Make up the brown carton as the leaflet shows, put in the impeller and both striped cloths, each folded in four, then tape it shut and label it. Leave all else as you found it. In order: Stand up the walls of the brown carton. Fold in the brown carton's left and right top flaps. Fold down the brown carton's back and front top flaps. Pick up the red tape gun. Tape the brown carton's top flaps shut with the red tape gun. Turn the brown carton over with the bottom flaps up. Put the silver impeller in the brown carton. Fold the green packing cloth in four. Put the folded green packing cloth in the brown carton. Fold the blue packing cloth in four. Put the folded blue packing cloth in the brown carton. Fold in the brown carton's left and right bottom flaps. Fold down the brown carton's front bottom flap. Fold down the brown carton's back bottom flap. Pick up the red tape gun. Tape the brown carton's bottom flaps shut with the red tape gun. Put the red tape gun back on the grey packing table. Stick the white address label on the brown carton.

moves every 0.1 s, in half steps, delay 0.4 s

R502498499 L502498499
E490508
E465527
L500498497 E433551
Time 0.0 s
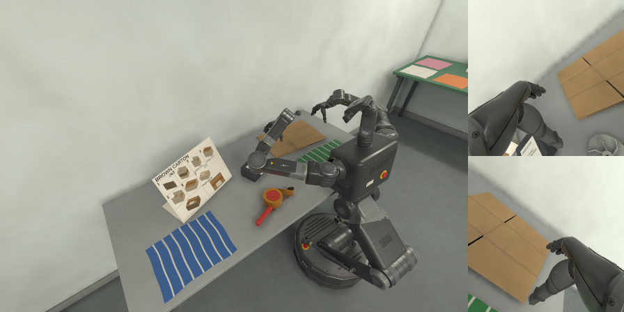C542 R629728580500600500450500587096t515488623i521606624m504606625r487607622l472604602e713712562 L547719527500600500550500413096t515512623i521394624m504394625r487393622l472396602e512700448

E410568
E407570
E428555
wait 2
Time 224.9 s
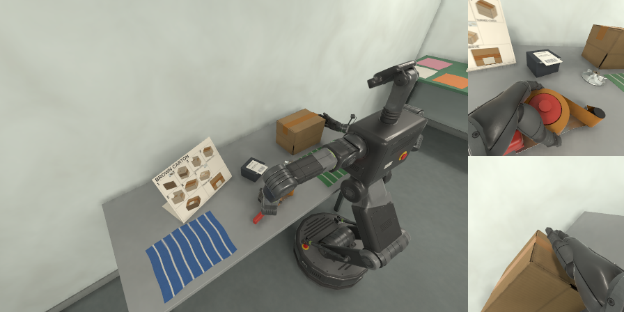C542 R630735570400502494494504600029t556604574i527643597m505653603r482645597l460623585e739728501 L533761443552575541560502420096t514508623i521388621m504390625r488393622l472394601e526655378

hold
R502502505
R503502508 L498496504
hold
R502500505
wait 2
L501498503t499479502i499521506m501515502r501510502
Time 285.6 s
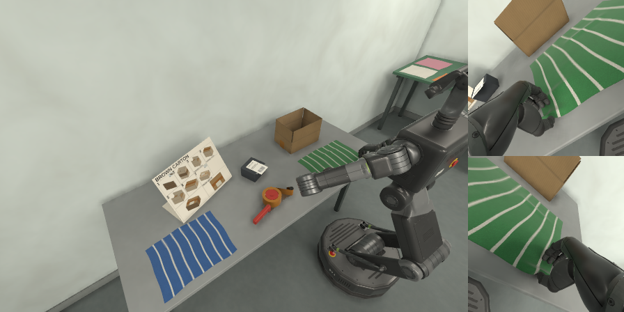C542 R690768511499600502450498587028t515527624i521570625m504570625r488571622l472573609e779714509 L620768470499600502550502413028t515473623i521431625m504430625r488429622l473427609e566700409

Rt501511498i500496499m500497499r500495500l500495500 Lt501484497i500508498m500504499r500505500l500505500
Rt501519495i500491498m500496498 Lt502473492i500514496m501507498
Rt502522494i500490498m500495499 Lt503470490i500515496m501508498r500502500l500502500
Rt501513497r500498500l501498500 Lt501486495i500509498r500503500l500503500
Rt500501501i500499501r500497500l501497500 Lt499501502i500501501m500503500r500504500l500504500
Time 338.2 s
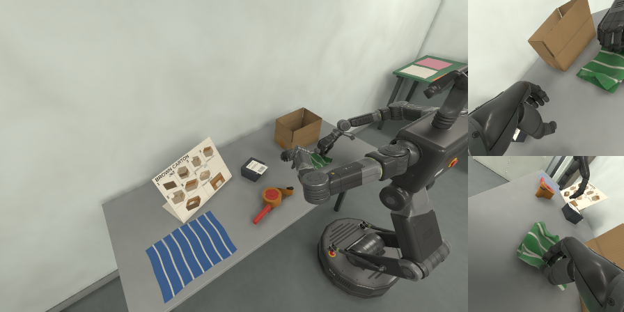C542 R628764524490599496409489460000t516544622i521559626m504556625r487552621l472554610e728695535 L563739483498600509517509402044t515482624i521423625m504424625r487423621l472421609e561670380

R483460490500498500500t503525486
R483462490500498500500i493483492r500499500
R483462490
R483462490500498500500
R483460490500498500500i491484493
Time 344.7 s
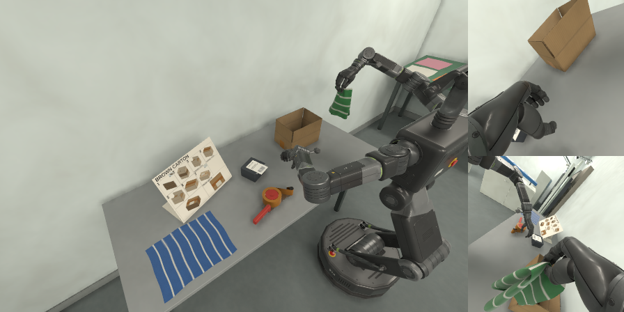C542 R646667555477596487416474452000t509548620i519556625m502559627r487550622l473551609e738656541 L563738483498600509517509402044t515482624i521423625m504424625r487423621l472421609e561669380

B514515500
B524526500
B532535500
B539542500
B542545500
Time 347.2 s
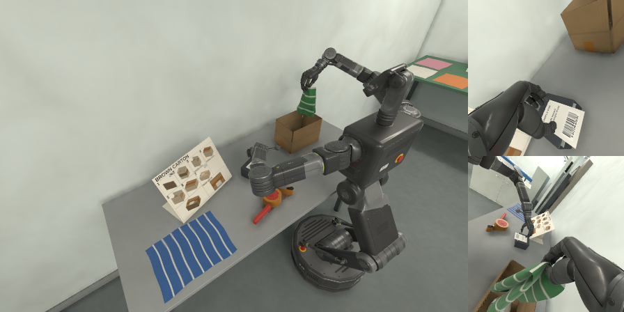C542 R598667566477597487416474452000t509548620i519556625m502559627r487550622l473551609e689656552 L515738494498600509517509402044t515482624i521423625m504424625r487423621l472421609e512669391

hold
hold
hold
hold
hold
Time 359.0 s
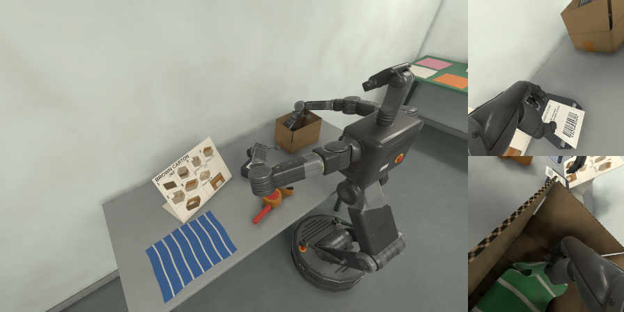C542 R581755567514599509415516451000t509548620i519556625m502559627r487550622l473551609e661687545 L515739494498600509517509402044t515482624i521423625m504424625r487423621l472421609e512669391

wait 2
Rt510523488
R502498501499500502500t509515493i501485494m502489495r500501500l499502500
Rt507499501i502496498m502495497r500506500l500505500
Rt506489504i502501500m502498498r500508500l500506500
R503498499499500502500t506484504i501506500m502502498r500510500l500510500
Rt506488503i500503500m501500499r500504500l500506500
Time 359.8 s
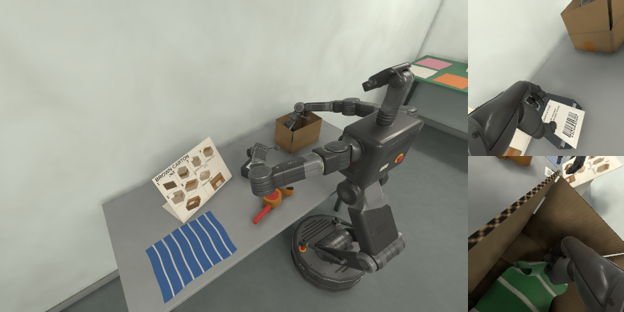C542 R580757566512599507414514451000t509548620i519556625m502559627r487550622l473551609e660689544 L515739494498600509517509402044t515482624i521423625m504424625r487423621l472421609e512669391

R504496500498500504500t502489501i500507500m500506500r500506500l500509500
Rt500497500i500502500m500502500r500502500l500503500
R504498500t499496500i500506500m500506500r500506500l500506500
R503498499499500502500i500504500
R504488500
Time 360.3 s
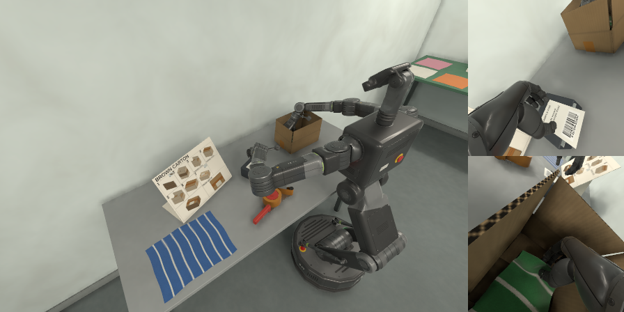C542 R579757567510599507414512450011t516534624i521560625m504560625r487560622l472561609e661689544 L515739494498600509517509402044t515482624i521423625m504424625r487423621l472421609e512669391

R504476500
R506468501
R504468500
R504470502
R504472502e501480507
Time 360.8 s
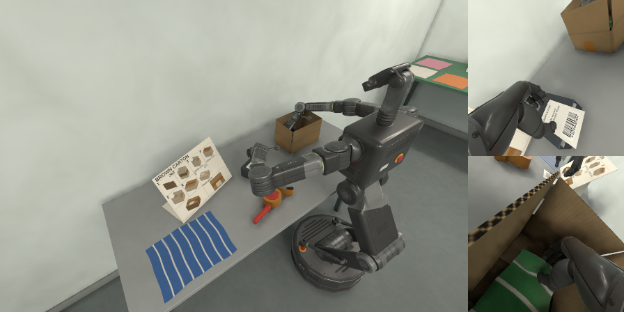C542 R580756567509599506414510450023t515528625i521566625m504566625r487566622l472568609e662689545 L515739494498600509517509402044t515482624i521423625m504424625r487423621l472421609e512669391

R504480500
hold
hold
hold
R510476502t500499500m500501500r500501500l500501500 L515494500500496500500
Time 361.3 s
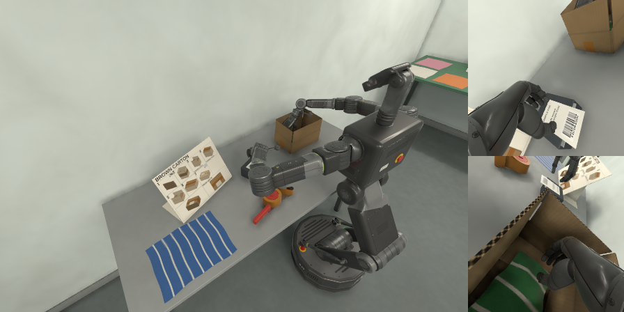C542 R580749567509599506414510450024t515527625i521567625m504566625r487567622l472568609e664686546 L515739494498600509517509402044t515482624i521423625m504424625r487423621l472421609e512669391

R515454505497500501500i500501500r500502500l500502500 L530492502498494499500
R521436507498500504500 L538490504498492499500
R521438507498500504500t500498500i500501500m500501500 L540490503497492501500
R519438506498500504500i500501500 L539492502499492502500
R519438506497500503500t500498500i500502500m500502500r500501500l500502500 L540494503498492499500
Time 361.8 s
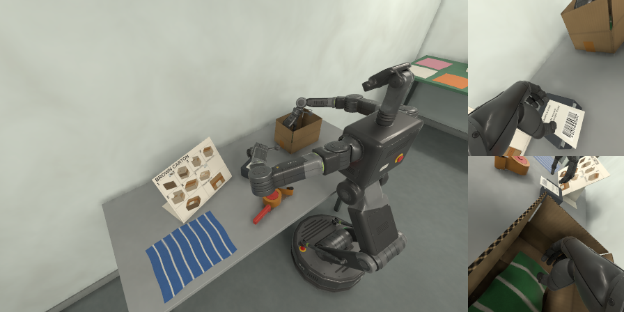C542 R581747567509599506414510450024t515527625i521567625m504566625r487567622l472569609e665684547 L515739494498600509518509402044t515482624i521423625m504424625r487423621l472421609e512669391

R524434506496500505500r500502500 L541496505498490499500
R529434509496500505500t500498500i500502500m500502500l500502500e533468510 L546496505498490499500
R533434510498500505500m500502500r500502500 L548496506500492500500
R533434510498500505500t500498500i500502500l500502500 L548496506498492499500
R534434508497500507500t500498500m500502500r500502500 L548498506498492499500
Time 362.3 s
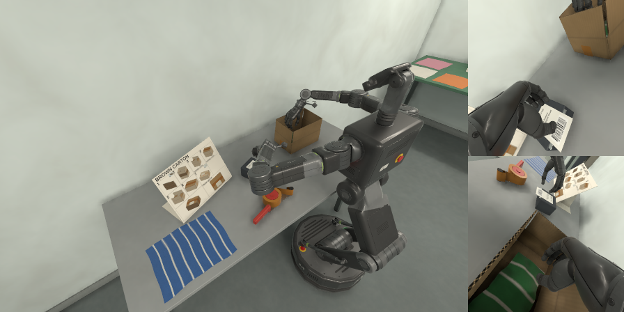C542 R585733569506600504414507450028t515525625i521568625m504568625r487569622l472571609e671679550 L524737495498600507525507403044t515482624i521423625m504424625r487423621l472421609e512670394

R532438507495500507500 L548498506498492499500
R522458505 L531498503
hold
R503496499
hold
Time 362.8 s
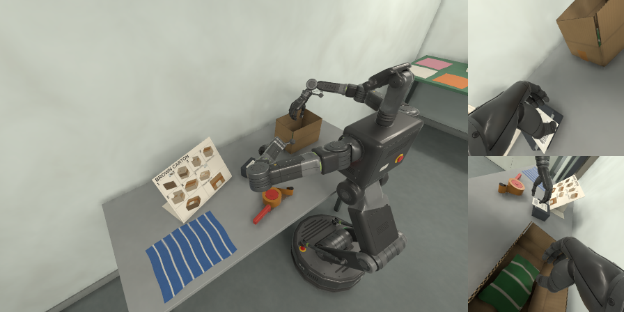C542 R591717571501600502413502450033t515523625i521571626m504571625r487572622l472574609e679672552 L535737496498600506532506405044t515482624i521423625m504424625r487423621l472421609e511673400

hold
R519498487500514500500t500499500i500501500m500501500r501501500l500501500 L509498500500498500500
R537498475501526503500t500498500i500502500m500502500l500502500 L513498499500496500500
R551498468500536504500r500501500 L521496498499496502500
R552498466500536504500t500498500i500502500r500502500l500502500e593494493 L521496498499496502500
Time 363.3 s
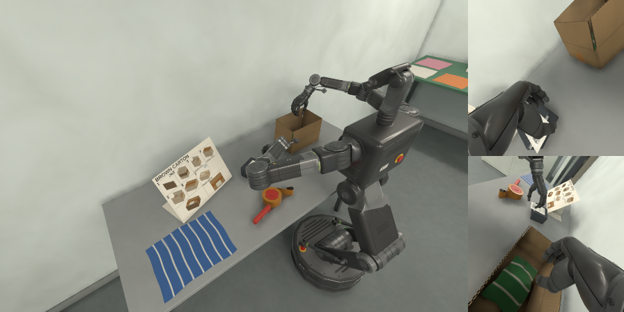C542 R594712572500600500413500450034t515522625i521572626m504572625r487573622l472574609e682671552 L539737497498600505534505406044t515482624i521423625m504424625r487423621l472421609e510674403

R550498465498536504500m500501500e588490489 L518498499498496499500
R549498465498536504500t500498500i500502500m500501500r500502500l500502500 L516500498498496499500
R548500466498536504500m500501500 L516498498498496499500
R546498466498536504500t500498500m500502500r500501500l500502500 L517498497500496500500
R548498466498536504500r500501500 L516498498500496500500e500500515
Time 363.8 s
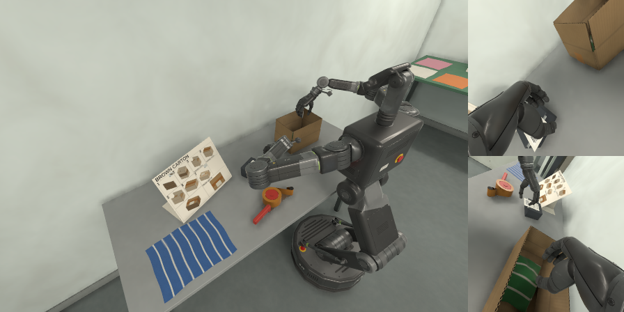C542 R601712567498600501405498469038t515520625i521574626m504574625r488574622l472576609e697671552 L541737497498600505536505407044t515482624i521423625m504424625r487423621l472421609e510675405

R549498465498536504500t500498500i500501500m500502500r500502500 L517498497500496500500e501498518
R549498465500536504500 L516498498500496500500
R546502466498536504500r500501500 L517498497498496499500
R537516471497538501500 L518498499498496499500
R529532474498540499500 L518500499498494499500
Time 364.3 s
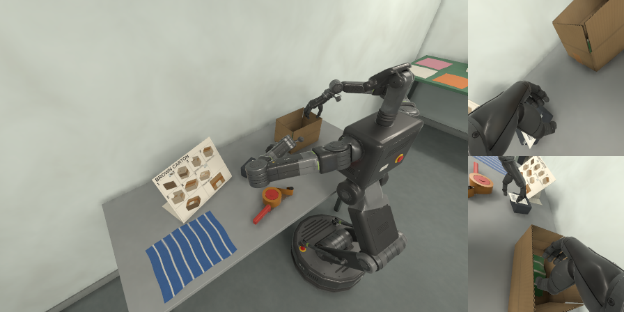C542 R613712559495600501400495499043t515518625i521576626m504576625r488576622l472578610e716668548 L545737496498600504539504408044t515482624i521423625m504424625r487423621l472421609e510676408

R525542478499540497500 L517502501
R525544478499540497500 L517502501500496500500
R524544480497542497500 L518500499500496500500
R523544477497542497500 L518500499500496500500
R523544477499542497500 L518500499498496499500
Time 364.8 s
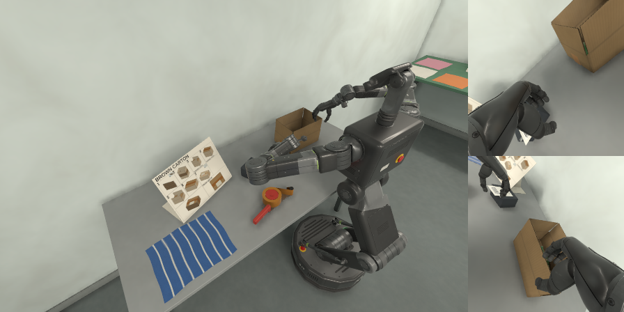C542 R622715551494600502405493530045t515517625i521576626m504577625r488577622l472579610e727668542 L549737496499600503543503410044t515482624i521423625m504424625r487423621l472421609e510677412

R523544477499540497500e488520503 L518502499498496499500
R522544479498540499500 L518502499500496500500
R522542479498542499500 L518500499500496500500
R523544477499542497500 L515500500500496500500
R522540479499540497500 L515500500498496499500
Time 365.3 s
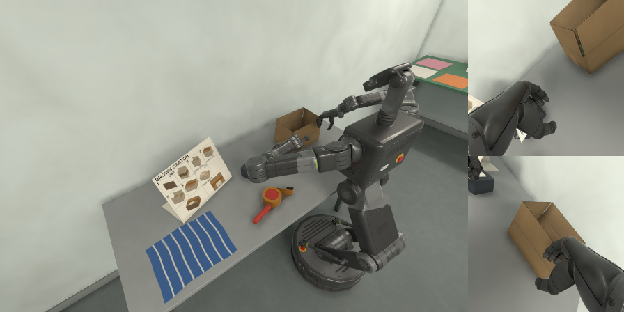C542 R628726546497600502421496561045t515517625i521576626m504577625r488577622l472579610e728674541 L553737496499600503546503411044t515482624i521423625m504424625r487423621l472421609e510679417

R515526487499526497500 L511500500
R507510494
hold
hold
hold
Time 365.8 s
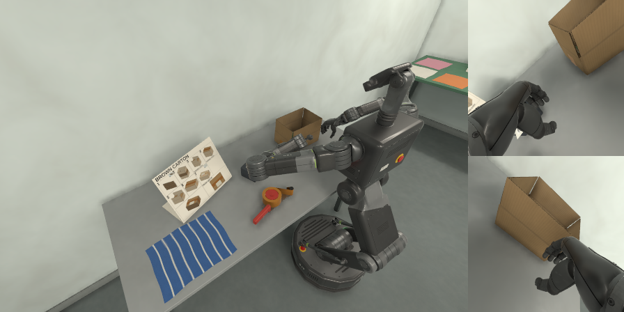C542 R634737541499600502446497584045t515517625i521576626m504577625r488577622l472579610e724681542 L557738496499600502549502413044t515482624i521423625m504424625r487423621l472421609e510681421

hold
R498500499 L498500499
R497500501
hold
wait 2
E506500
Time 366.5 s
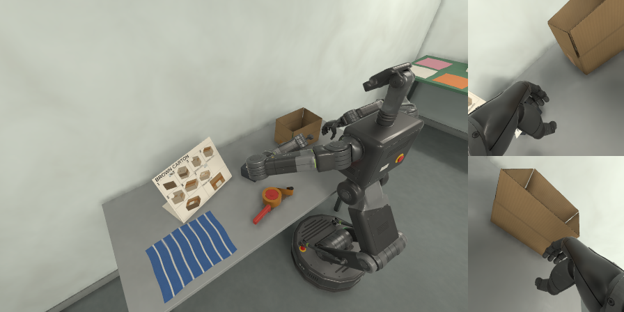C542 R635738541499600502450498587045t515517625i521576626m504577625r488577622l472579610e723682542 L558738496499600502550502413044t515482624i521423625m504424625r487423621l472421609e511681422

E526501
E555502
E589503
E619504
E641505
E654506
E657506
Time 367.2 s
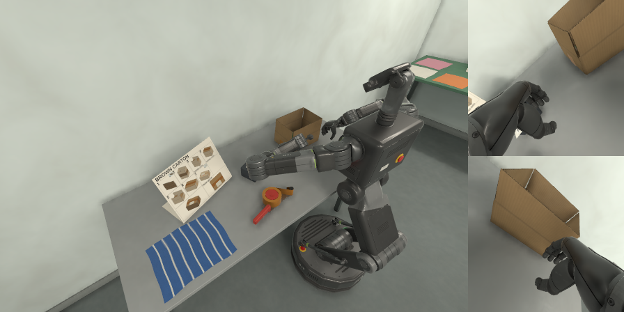C542 R635738541499600502450498587045t515517625i521576626m504577625r488577622l472579610e723682543 L558738496499600502550502413044t515482624i521423625m504424625r487423621l472421609e511681422

E650506
E632505
R500498498 E605504
E571502
hold
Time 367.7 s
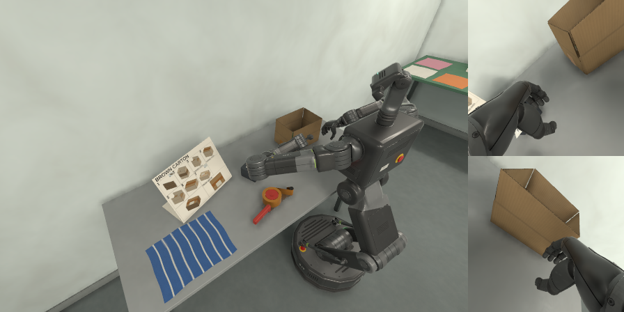C542 R635738541499600502450498587045t515517625i521576626m504577625r488577622l472579610e723682543 L558738496499600502550502413044t515482624i521423625m504424625r487423621l472421609e511681422

hold
hold
hold
hold
hold
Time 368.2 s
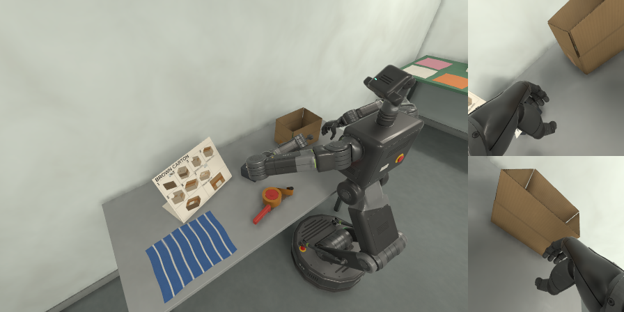C542 R635738541499600502450498587045t515517625i521576626m504577625r488577622l472579610e723682543 L558738496499600502550502413044t515482624i521423625m504424625r487423621l472421609e511681422

hold
B500501500
B499504500
B498509500
B497514500
B496519500
B495524500
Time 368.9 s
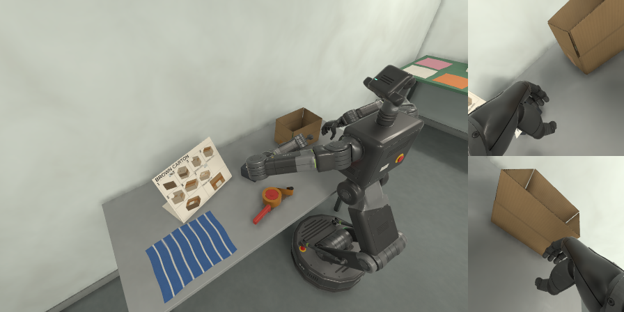C542 R634738541499600502450498587045t515517625i521576626m504577625r488577622l472579610e723682543 L558738496499600501550502413044t515482624i521423625m504424625r487423621l472421609e510681422

B494528500
B492532500
B491537499
B491541499
B490545500
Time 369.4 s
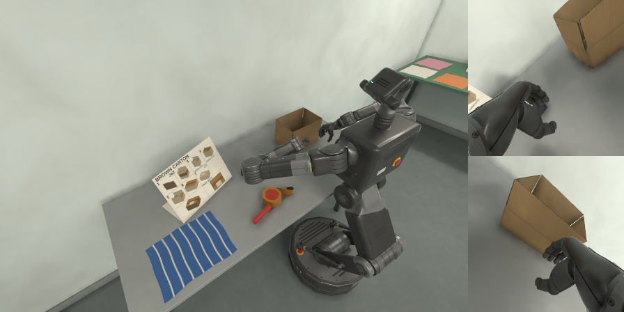C542 R627738534499600502450498587045t515517625i521576626m504577625r488577622l472579610e716683537 L551738490499600501550502413044t515482624i521423625m504424625r487423621l472421609e504681416

L495500497 B489548500
B488553500
B488556499
B487559499
B486561499
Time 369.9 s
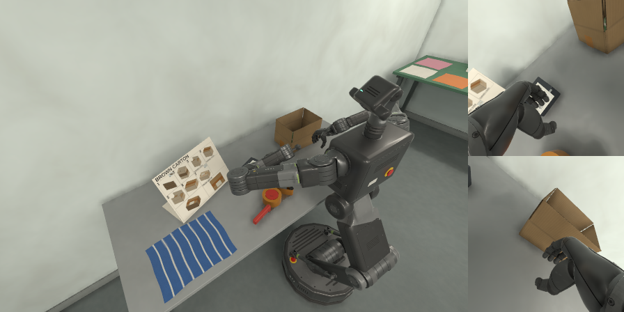C542 R612738520499600502450498587045t515517625i521576626m504577625r488577622l472579610e702682523 L535738476499600501550502413044t515482624i521423625m504424625r487423621l472421609e490681403

B485564500
B485566500
B485568500
B485569499
B484571499
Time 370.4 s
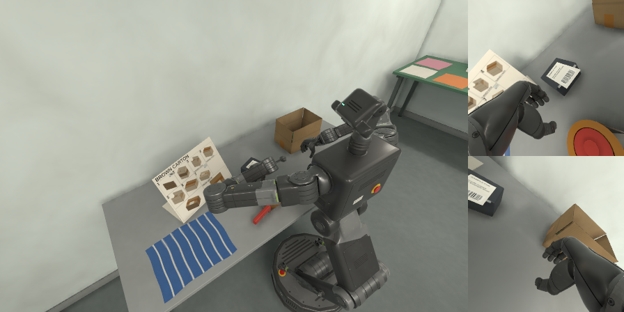C542 R589738499499600502450498587045t515517625i521576626m504577625r488577622l472579610e680682503 L512738455499600501549502413044t515482624i521423625m504424625r487423621l472421609e467681383

B484572499
B484573500
B484572500
B483572499
B484572499
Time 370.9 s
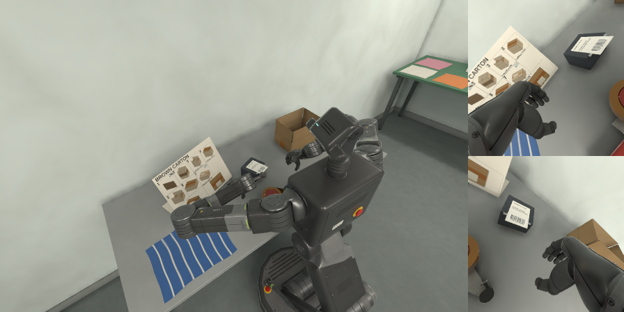C542 R562738474499600502451498587045t515517625i521576626m504577625r488577622l472579610e653682478 L484738430499600501549502413044t515482624i521423625m504424625r487423621l472421609e440681358

B484572499
B484570500
B484570500
B485569500
B485566499
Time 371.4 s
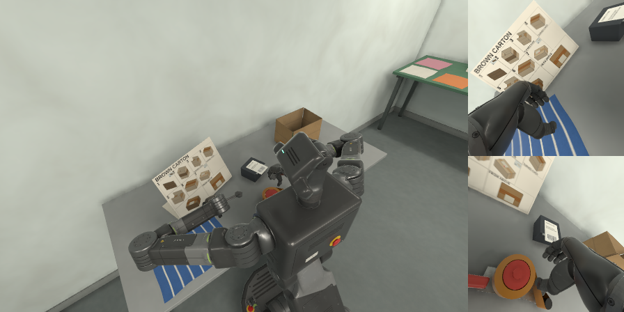C542 R533738448499600502451498587045t515517625i521576626m504577625r488577622l472579610e624682452 L455738404499600502549502413044t515482624i521423625m504424625r487423621l472421609e411681332

B486563499
B486561499
B487558500
B488555500
B489552500
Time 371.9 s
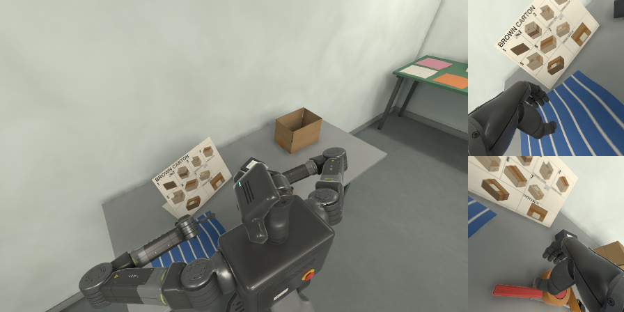C542 R505738423500600502451498587045t515517625i521576626m504577625r488577622l472579610e596682427 L428738379500600502549502413044t515482624i521423625m504424625r487423621l472421609e383681308

B489547499
B490544499
B491541500
B492536500
B493531500
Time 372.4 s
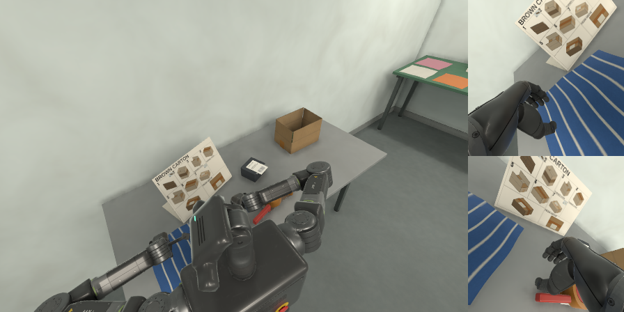C542 R483738403500600502451498587045t515517625i521576626m504577625r488577622l472579610e574682406 L406738360500600502549502413044t515482624i521423625m504424625r487423621l472421609e360681287

B494527500
B495523500
B495519500
B497514500
B498508500
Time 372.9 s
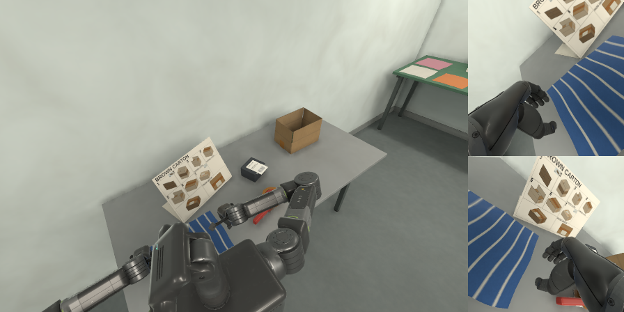C542 R468738390500600502451498587045t515517625i521576626m504577625r488577622l472579610e558682392 L391738346500600502549502413044t515482624i521423625m504424625r487423621l472421609e344681274

B499503499
hold
hold
hold
hold
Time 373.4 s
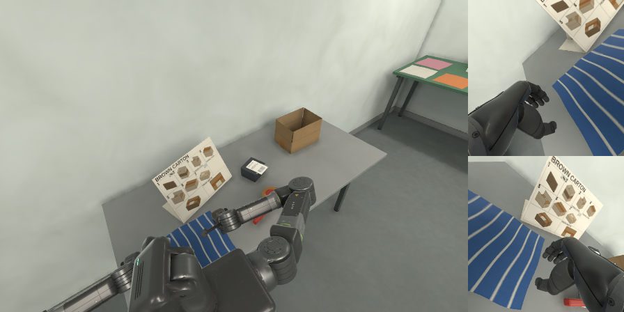C542 R462738384500600502451498587045t515517625i521576626m504577625r488577622l472579610e551682386 L385738341500600502549502413044t515482624i521423625m504424625r487423621l472421609e338681268

E498500
E486502
E461505
E429509
E396513
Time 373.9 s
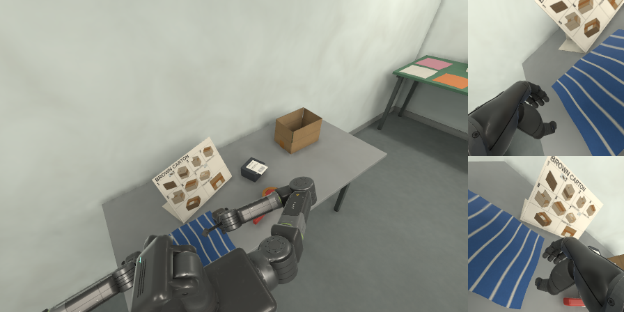C542 R463738385499600502451498587045t515517625i521576626m504577625r488577622l472579610e551682386 L386738342499600502548502413044t515482624i521423625m504424625r487423621l472421609e338681268

E369516
E351518
E346518
E352517
E369516
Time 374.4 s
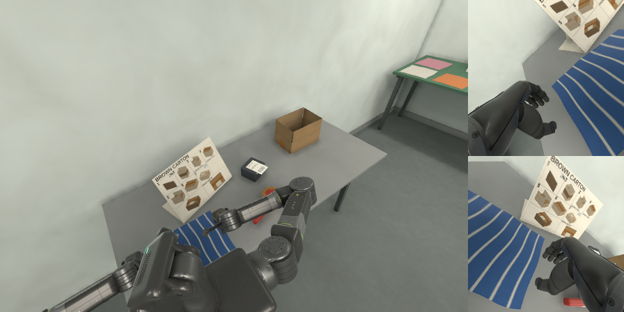C542 R463738385499600502451498587045t515517625i521576626m504577625r488577622l472579610e551682386 L386738342499600502548502413044t515482624i521423625m504424625r487423621l472421609e338681268

E396513
E431508
hold
hold
hold
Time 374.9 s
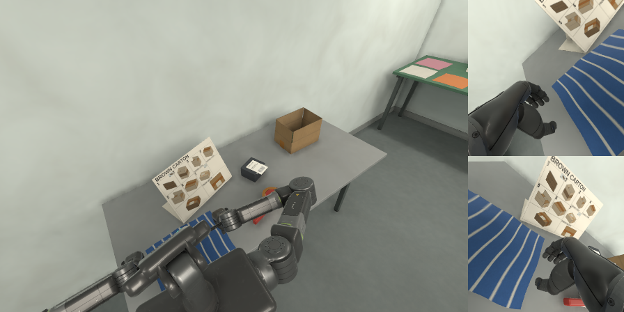C542 R463738385499600502451498587045t515517625i521576626m504577625r488577622l472579610e551682386 L385738342499600502548502413044t515482624i521423625m504424625r487423621l472421609e338681268

hold
hold
hold
R501502498 L503502499
R507520492500498500500 L512520491500498500500
R512540486500496500500 L523540483500494500500
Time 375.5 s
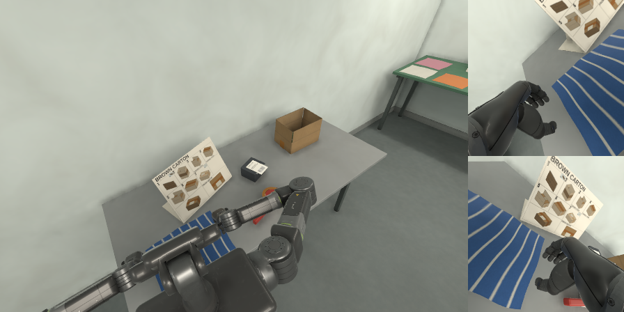C542 R463738385499600502451498587045t515517625i521576626m504577625r488577622l472579610e551682386 L385738342499600502548502413044t515482624i521423625m504424625r487423621l472421609e338681268

R516554484500494500500 L533554477500494500500
R516554484500492500500 L535554478500494500500
R514554483500492500500 L533556477500494500500
R515552481500494500500 L533554477500492500500
R517548477 L537550470e518542517
R519542474 L542542466e519538515
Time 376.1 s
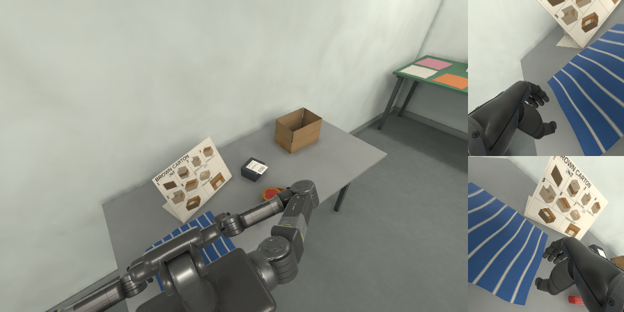C542 R465746382499600502449498586045t515517625i521576626m504577625r488577622l472579610e553685384 L390746339499600502551502414044t515482624i521423625m504424625r487423621l472421609e339686269

R520540472 L545538461e519540511
R520538472 L542536461e522542505
R513530480 L529530472e517532502
R507520488 L515522485e511518501
R502516496 L506518494
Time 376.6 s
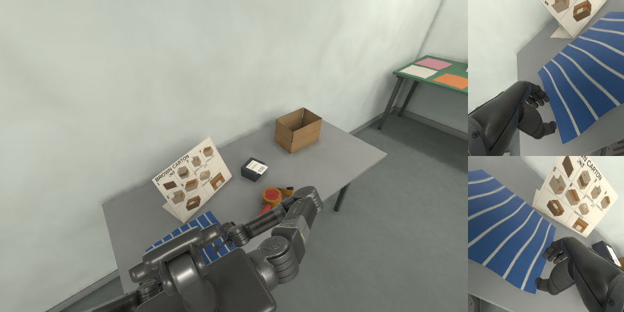C542 R469758377500600502446498584045t515517625i521576626m504577625r488577622l472579610e556691380 L399758332499600501554501416044t515482624i521423625m504424625r487423621l472421609e343697273

R502516496 L502516496
hold
hold
hold
R498502499 L500502500
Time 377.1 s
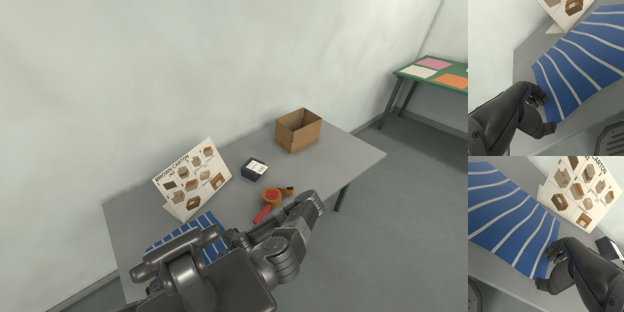C542 R472765374499600502446498584045t515517625i521576626m504577625r488577622l472579610e557694378 L405765327499600501554502416044t515482624i521423625m504424625r487423621l472421609e347703274

R498504499 L502504501
R499508497 L502508501
R499508497 L500508500
R499508497 L501508498
R498506499 L501506498
R499506497e496500503 L503506499
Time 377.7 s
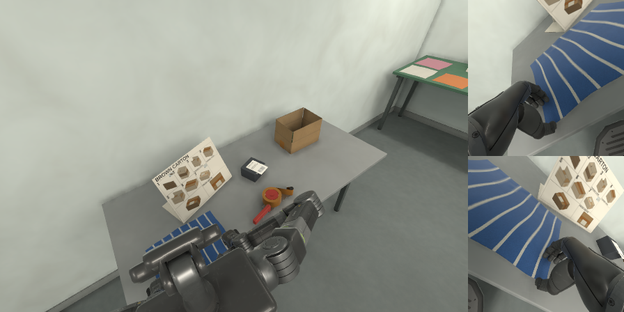C542 R472766373499600502446498584045t515517625i521576626m504577625r488577622l472579610e557695378 L405766327499600501554501416044t515482624i521423625m504424625r487423621l472421609e347704274

R499506497e495498504 L502506501
Lt501501500
L500504500m500499500
Rt501500500
hold
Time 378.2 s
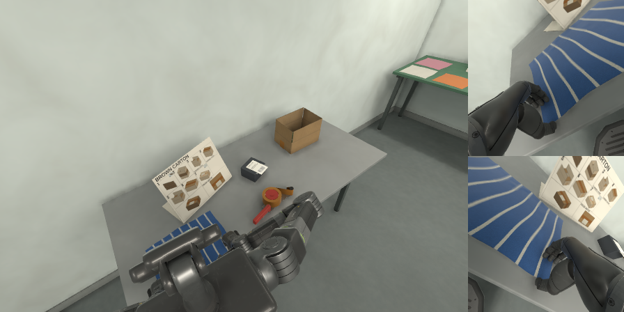C542 R472768373499600502446498584045t514517624i521576626m504577625r488577622l472579610e557696378 L405768327499600501554502416044t514482624i521423625m504424625r487423621l472421609e348705273

hold
Rt501503500i500498500m500499500r500495500l500496500 Lt502498500i500501500r500505500l500504500
Rt501508499i499495499m500498499r500493500l500494500 Lt502492499i500504500m500502500l500505500
Rt502517497i499491498m500495499 Lt502483497i500508499m500504499
Rt503527493i499487497m500492498 Lt503472493i500514498m501508499r500502500l500503500
Rt502522494i500489498m500492499r500497500l501497500 Lt502475492i500514497m501509498r500503500l500503500
Rt500506499i500495500m500495500r500496500l501495500 Lt501491498i500508499m500506500r500506500l500505500
Rt499491504i500502502r500494500l500494500 Lt499507504i500500501r500507500l501506500
